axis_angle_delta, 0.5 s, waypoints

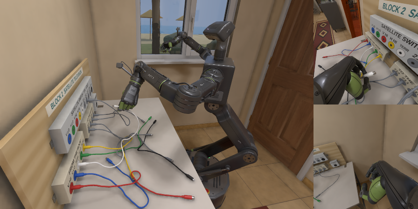R 449 -251 368, 5 70 -71, 100 -8 0, 10, tips 17 29 106, 17 64 108, 6 43 74, -10 40 66, -22 39 60. L 446 488 200, 52 4 -86, 36 -92 18, 1, tips 18 -35 106, 18 -56 108, 6 -45 63, -10 -44 55, -22 -42 50. Base. Camera 56 1074 574, 28 -85 -45, -94 -33 3

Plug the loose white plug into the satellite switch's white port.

right position: 0.1 0.0 0.0; rotation: 0.33 0.89 0.33 0.1; gripper: 1.0; thumb: 0.0 0.0 0.0; index: 0.0 0.0 0.0; middle: 0.0 0.0 -0.1; ring: 0.0 0.0 0.0; little: 0.0 0.0 0.0
left position: 7.3 6.1 0.9; rotation: -0.07 -0.05 1.00 12.9; gripper: 0.0; thumb: 0.2 -1.8 -1.0; index: 0.4 1.6 -1.1; middle: 0.0 0.0 0.0; ring: 0.0 0.0 0.0; little: 0.0 0.0 0.0
base: 0.0 0.0 0.0
